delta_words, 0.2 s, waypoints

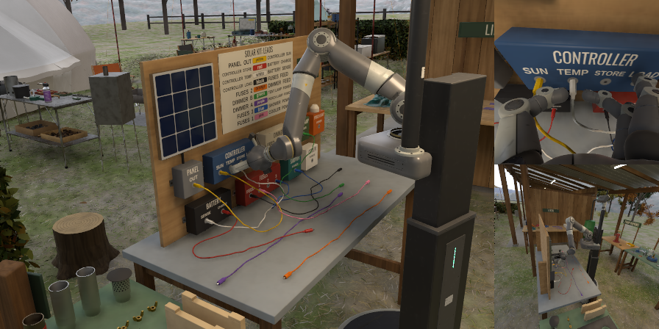R -62 626 1745, -70 46 55, 62 0 78, 22, tips 0 -26 159, 30 104 171, 0 19 161, -30 108 170. Base. Camera 851, -1 33 94, 100 4 0

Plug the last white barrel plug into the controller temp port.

R right 5 up 11 near 4 close 1t500503499i500519487m500502500r500510492 B500500500
